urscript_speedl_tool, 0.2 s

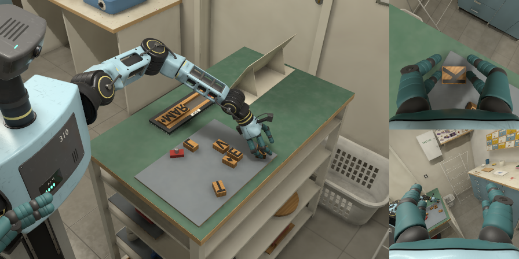R -191 481 305, 89 10 45, 39 34 -85, 112, tips 19 -66 131, 19 66 131, -19 66 131, -19 -66 131. L 248 990 1032, 56 82 -13, -23 0 -97, 45, tips 18 31 131, 19 -30 131, -19 -32 131, -19 32 132. Base. Camera 1032, 0 66 75, 100 0 0

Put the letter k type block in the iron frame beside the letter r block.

speedl(in_tool([0.000, -0.001, -0.002, 0.00, 0.00, 0.00]), a=5) # right
rq_move(0) # right
set_thumb([0.000, 0.000, 0.000]) # right
set_index([0.000, 0.000, 0.000]) # right
set_middle([0.000, 0.000, 0.000]) # right
set_ring([0.000, 0.000, 0.000]) # right
speedl(in_tool([0.009, 0.000, -0.012, 0.00, 0.00, 0.00]), a=5) # left
rq_move(152) # left
set_thumb([0.000, 0.000, 0.000]) # left
set_index([0.000, 0.000, 0.000]) # left
set_middle([0.000, 0.000, 0.000]) # left
set_ring([0.000, 0.000, 0.000]) # left
set_base([0.000, 0.000, 0.00])
